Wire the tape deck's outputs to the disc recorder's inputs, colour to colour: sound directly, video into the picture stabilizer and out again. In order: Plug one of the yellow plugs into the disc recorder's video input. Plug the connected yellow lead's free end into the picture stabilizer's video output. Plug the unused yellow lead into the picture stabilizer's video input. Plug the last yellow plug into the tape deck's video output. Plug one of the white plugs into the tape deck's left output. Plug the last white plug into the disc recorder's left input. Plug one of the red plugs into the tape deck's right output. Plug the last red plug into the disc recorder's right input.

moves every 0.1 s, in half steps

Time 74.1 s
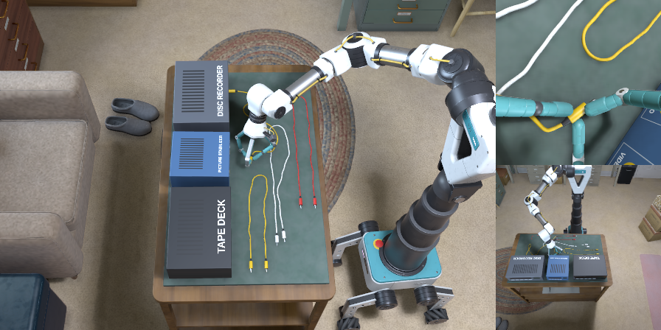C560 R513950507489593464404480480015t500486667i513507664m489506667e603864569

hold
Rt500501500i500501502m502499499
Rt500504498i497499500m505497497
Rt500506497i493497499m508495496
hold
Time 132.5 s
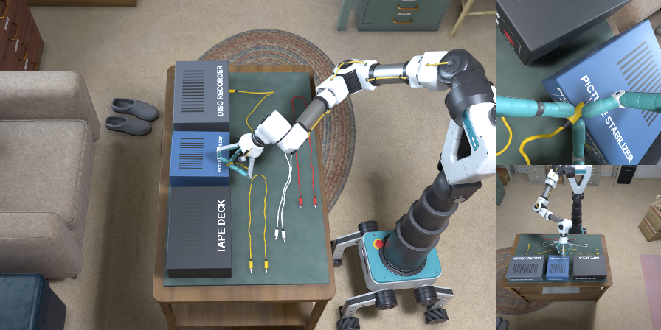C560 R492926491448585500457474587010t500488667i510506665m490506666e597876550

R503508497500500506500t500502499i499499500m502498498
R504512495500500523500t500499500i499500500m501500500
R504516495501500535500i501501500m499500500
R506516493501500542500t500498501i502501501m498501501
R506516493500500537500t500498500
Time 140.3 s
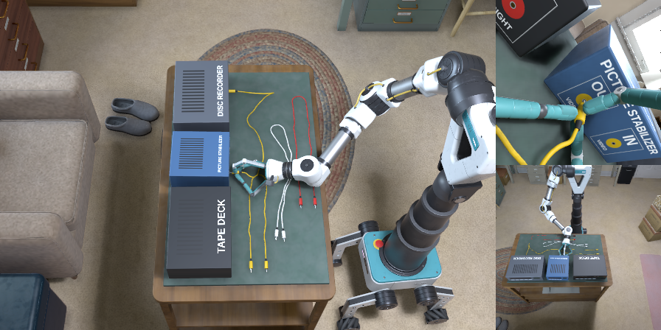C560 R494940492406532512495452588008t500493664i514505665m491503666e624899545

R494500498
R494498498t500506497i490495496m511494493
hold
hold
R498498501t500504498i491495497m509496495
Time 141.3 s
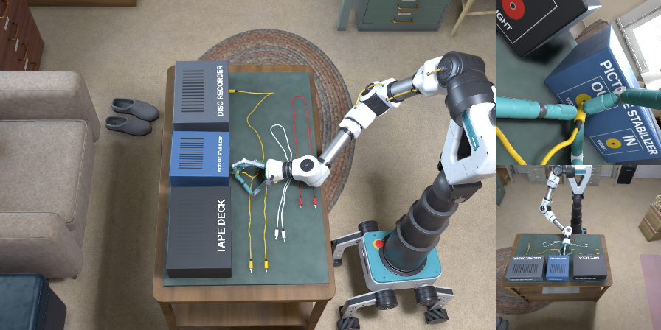C560 R494940492406532512495452588009t500492665i514504666m491503666e624899545

hold
Rt500501500i496500499
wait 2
Rt500502499i494499498m505497497
R501496498m506497497
R499494498
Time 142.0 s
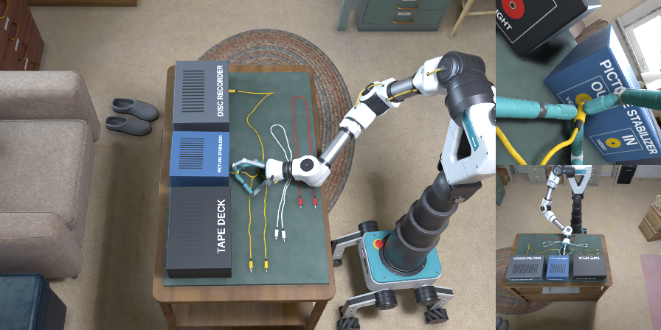C560 R494940492406533512495452588009t500492665i513505666m491503667e625899545

hold
R499494498t500501500i495499498m506498497
R499494498i494499498
hold
hold
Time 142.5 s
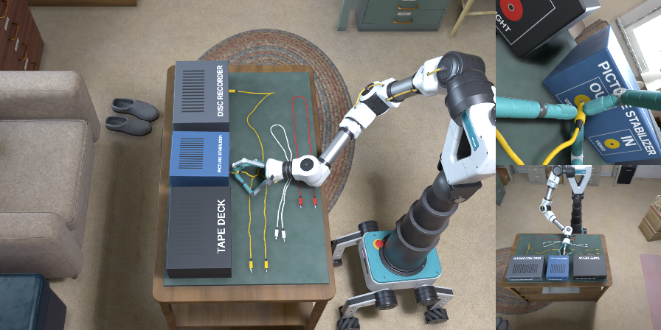C560 R494939492406533512495452588008t500492665i512506666m491503666e624899545

Rm506498497
hold
hold
R498498499t500504498i491497495m509496495
R498500499t500506497i489496494m511495494
R498502499
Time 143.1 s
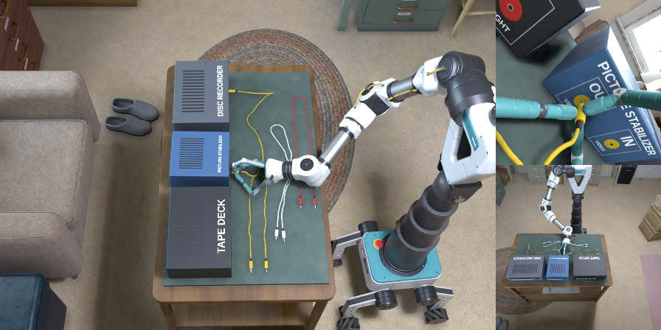C560 R494939492406532512495452588007t500492665i512506666m491503666e624899545

R496504499i489495494
R485504500
R477502502
R477502502
R485500502
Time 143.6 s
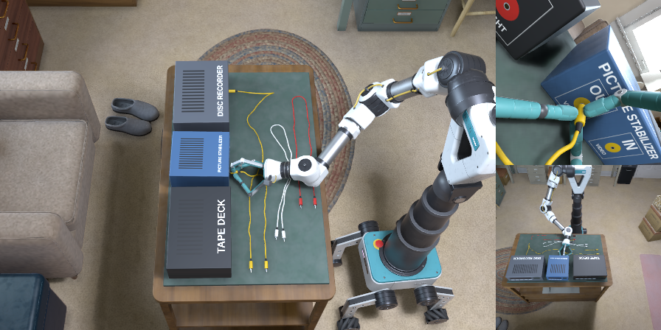C560 R492939492406532512495452588007t500493664i511507664m491502665e624899544

R491500502m512497494e491494502
R498500499e495496503
Re495496503
hold
hold
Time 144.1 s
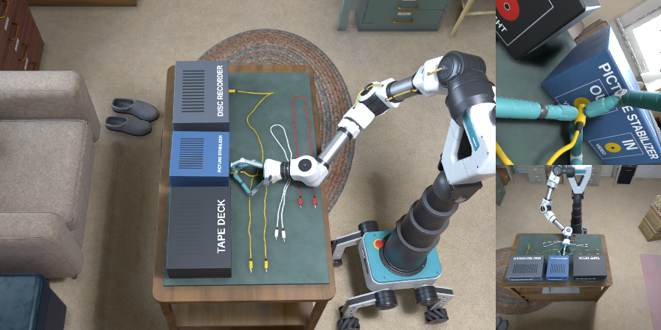C560 R493939492406532512495452588007t500493664i512507664m491502665e623899544

R498502499m513498494
hold
R498504499
R494504498
R485504500
R477504502
hold
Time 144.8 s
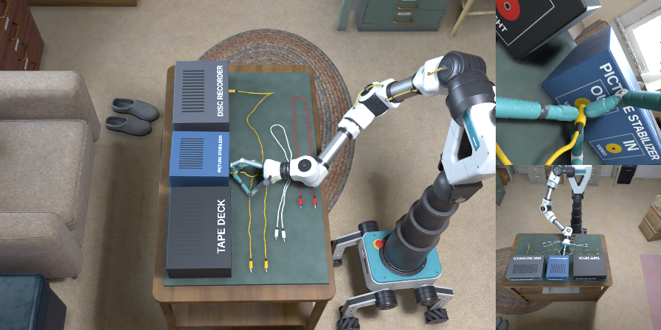C560 R492940492406532512495452588007t500493664i512507664m491503665e623899544

hold
R493502502i490493498m513498494
R499502502
R502502501
hold
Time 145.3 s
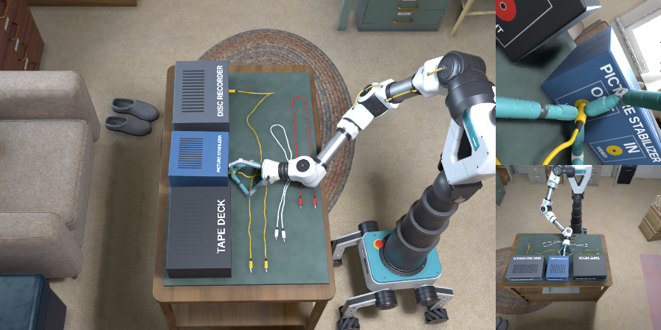C560 R491940491406532512495452588008t500493665i513507665m492503666e622899543

hold
R502500501t500503499i491495497m510499495
R504498501t500501499i497498499m504499498
Rt500499500i500501500m499500500
R506496500i501501500
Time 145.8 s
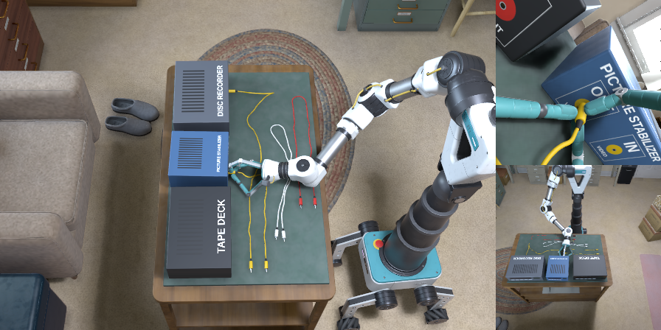C560 R491940492406532512495452588009t500492665i513507665m491504666e623899544

R513494499t500498500i501501500m499501500
R521492499t500498500i502501500m498501500
R534488499t500496500i503501500m497502500
R542484499501500498500t500498500i501500500e519498522
R544468498500502492500t500496500i499500500m497502500e514494526
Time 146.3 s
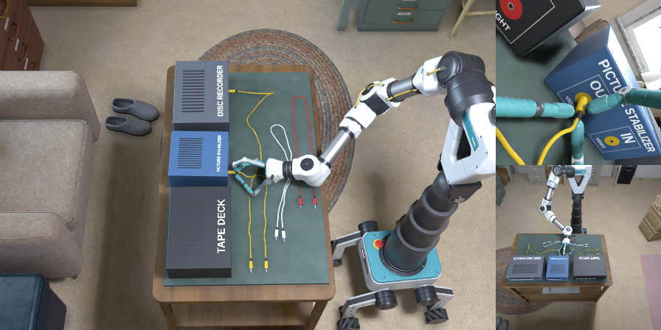C560 R495939492406533512494452588017t500488665i516508666m488506667e625899546

R543450495500500484500t500496501i498500501m498502500
R544430485504492472500t500496502m498502501
R543422470508482465500i500500502
R542434443514464464500e466458542
R539458419519448468500e455452542
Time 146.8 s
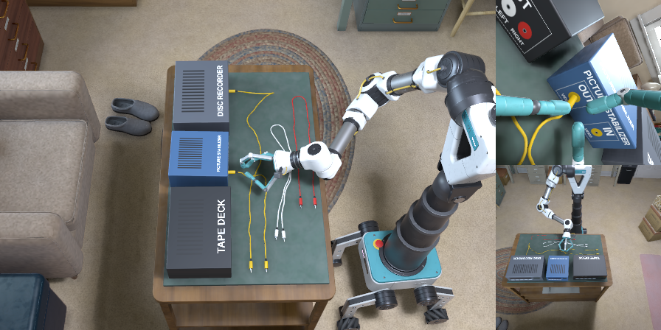C560 R504928488413549506479452585021t500483667i515508668m485508667e624895553

R534474406520438472500e450448538
R531482401519434474500e444446530
R530484398519432474500e437442520
R530486398521432475500e428438512
R528486396521432475500
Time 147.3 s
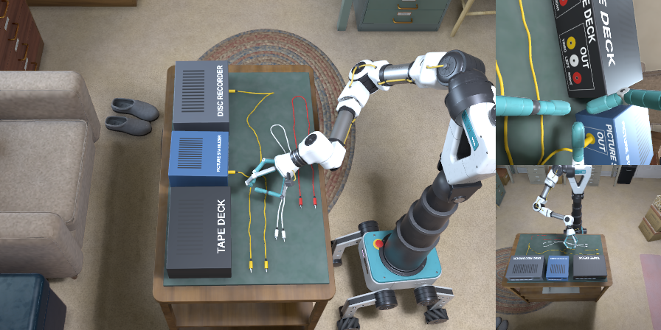C560 R511925466427565478437449558021t500483667i515508668m485508667e612885558

R526488395519432474500
R526490395520432472500
R525492395520432472500
R525494393520432472500
R526498391520432472500
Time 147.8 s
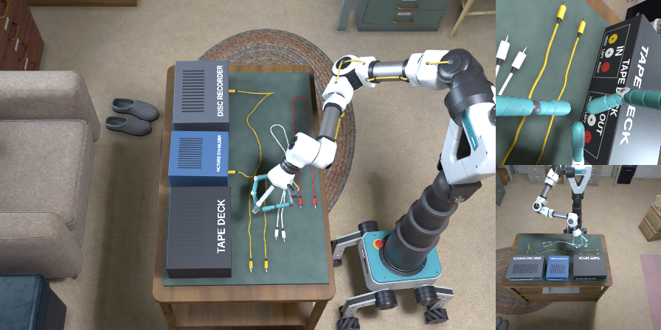C560 R517925446452579462412456519021t500483667i515508668m485508667e595872551

R526514391519432474500e415440410
R526530391519434474500
R523546401519438476500
R520552410516446479500
R517546430512458485500
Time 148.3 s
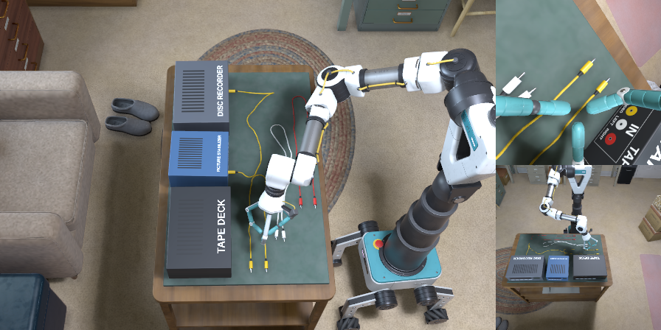C560 R523932423489591460409475468021t500483667i515508668m485508667e580863530

R516536450509470488500
R510520472506482493500
hold
R504502495
hold
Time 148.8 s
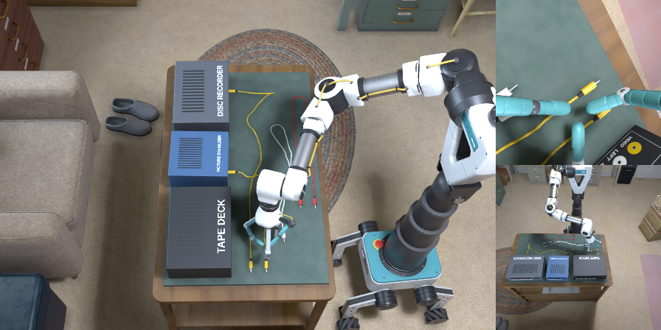C560 R526937417500593463413482455021t500483667i515508668m485508667e578862520

hold
R502510484
R502522471
R504540454
R502548447500498500500
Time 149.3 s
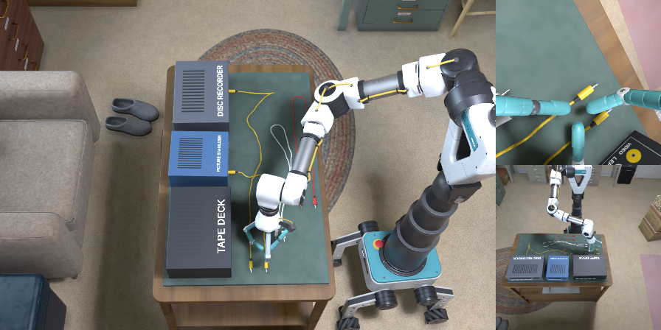C560 R526941413500593463413482455021t500483667i515508668m485508667e578864516

R504550455
R502546469
R502540486
R502536494i499500500
R503526497t500502499i496498498m503499498
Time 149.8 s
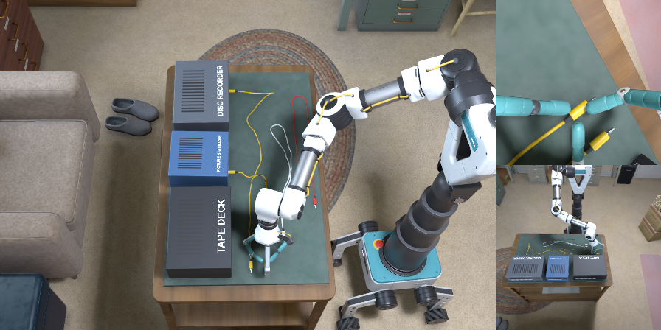C560 R526950407500593463413482454021t500483667i515508667m485508667e579867507

R503518497t500502500i498499500m502499500
R505516495t500504501i497498502m504498501
Rt500504501
R505514495
Rt500499501
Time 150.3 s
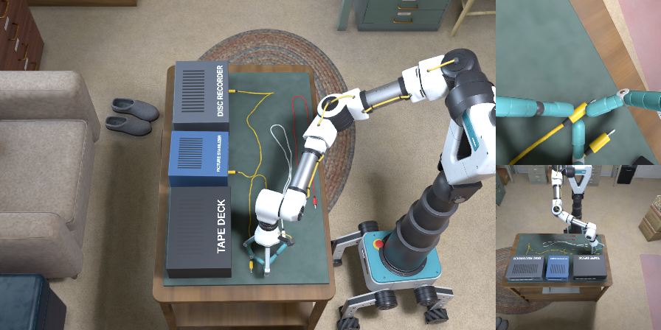C560 R525950406500593462413481454014t500487667i513508665m489506667e580867506

Rt500498500
Ri498498503
hold
Ri498498503
Rt500502499i500500502m502499499
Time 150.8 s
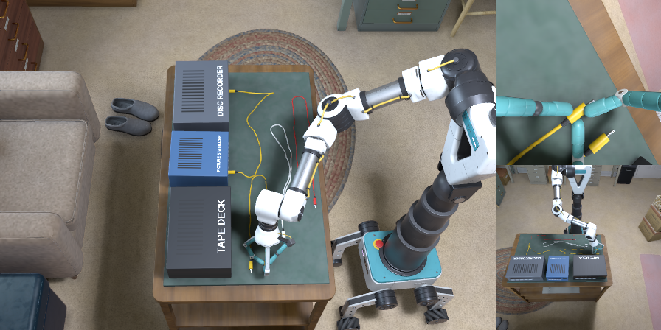C560 R525950406500593462413481454014t500486667i512507664m489506667e580867506

Rt500505498i497498501m505498498
Rt500507496i494496499m508496496
hold
Rm508496496
Rt500505498
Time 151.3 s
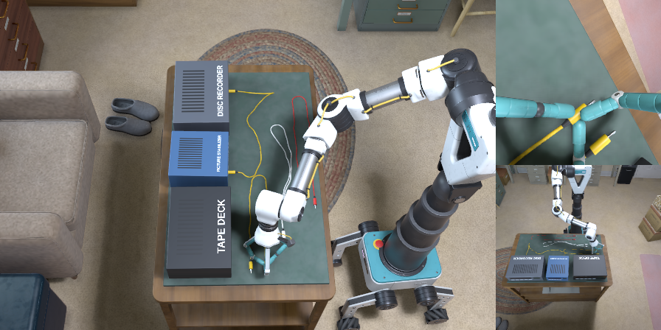C560 R525951406500593462413481454008t500489665i507504660m491506666e580868506

R504502499i499499503m507495497
R504486499t500504499i500500504m506495498e494488509
R504466499500500500500
R504444501
R501434511500504500500t500502500i502501504m504496498
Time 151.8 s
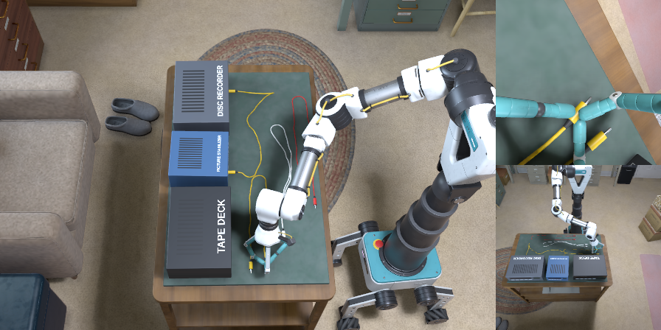C560 R526947406500593463413481454007t500489666i506504663m491507668e579866508

R498432524499510502500t500501500i503502503m503497498
R491444549498522501500i503502503m502497498
R487454577498534501500i502501501
R481464609497546503500m501498498
R476468632495556505500t500501500m501498499e529506630
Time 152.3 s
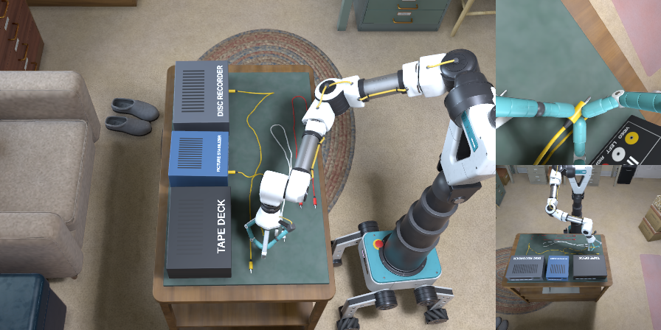C560 R524937415494592462408480466009t500488667i509505666m491507668e579864522

R472468650495564505500e539506637
R469466658495568505500t500501499i499499499e547504633
R471468658495570505500t500502499i500500501m502498499e551502624
R469468658494570507500i501501501
R469468658494570507500i501501501
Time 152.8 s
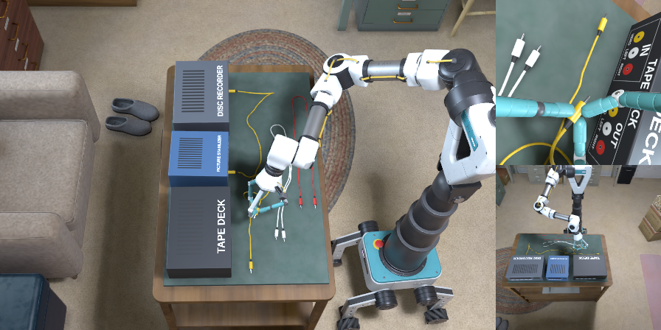C560 R516931446474590466403476511010t500488667i510505666m491507668e588865549

R468468657495570505500
R468466657496570505500m501498499
R468466657496570505500e550486576
R468468657496570505500t500501499e546482568
R466468656494570507500e543482562
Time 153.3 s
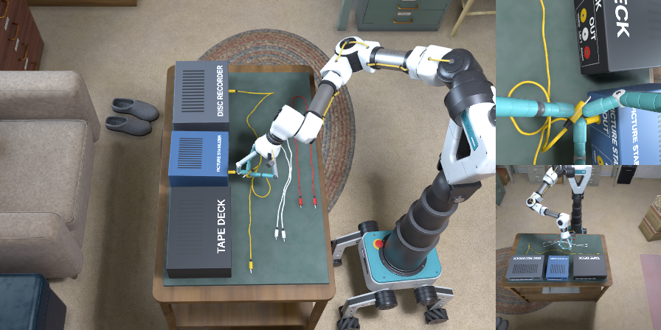C560 R508924483456588482424474560010t500488667i510506666m491507668e599864565

R464470648494568507500e536484549
R463472637496562505500t500502499i499499499
R455484610499550504500
R443502572499534504500t500503499m502498499
R442520538
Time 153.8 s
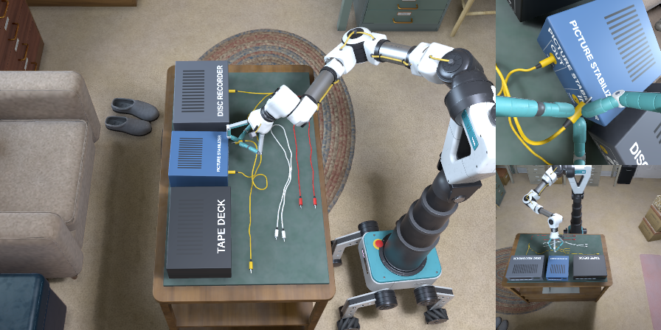C560 R498920510449586499455474585010t500489667i510505665m491507668e604861572

R451526514
R468528504
R484526498
R494522498t500501500i500500501m501498499
hold
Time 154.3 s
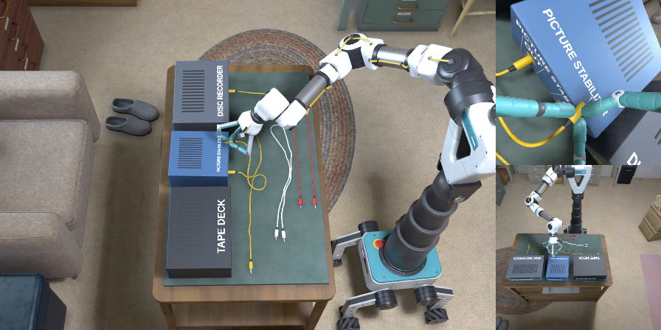C560 R491926513448586500458474587009t500489667i510505665m491507668e602864568

Ri501500501
hold
Ri501501502
Rt500501499
R502506499499500502500i501500501
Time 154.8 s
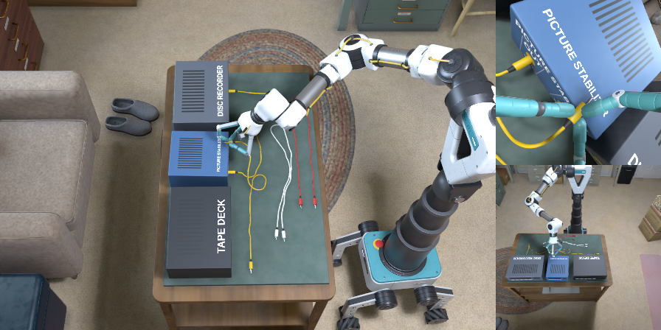C560 R491926513448585500458474587010t500489667i510505665m491507668e602864568

R501510496500502515500t500501500i500500501m500499500
R503512497500502529500t500499500i500499500m499500500e536522518
R505514495502500540500t500498500i501500500m499501500e548530521
R505516495501498542500t500497500i502501500m498501500
R506512493501498534500t500497500i502501501m497501500
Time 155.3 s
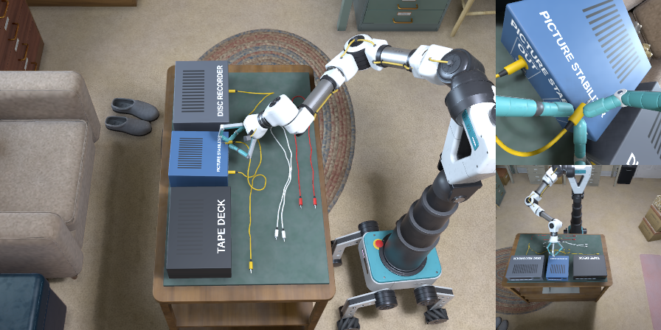C560 R490926512433574501464466587014t500487667i512507663m490508668e608868570

R506510493499498525500t500502501i503502504m502497500
R505506495500500516500t500504501i503502504m503496500
R505504495500500515500t500504500
Rt500501498i497498500m502498498
Rt500501498i494496498m503498497
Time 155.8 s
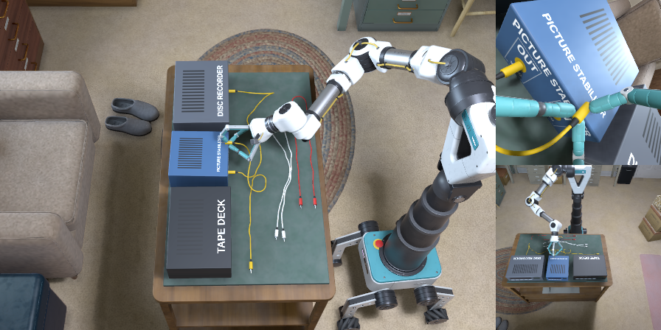C560 R490926512424565501468462587015t500489667i517510667m491505667e613872571

hold
R505498497t500502499
R504490499499500504500t500502498
R509478498499500510500t500503498i494497498m504498498
R523474498500500516500t500505498i493497498m506497497
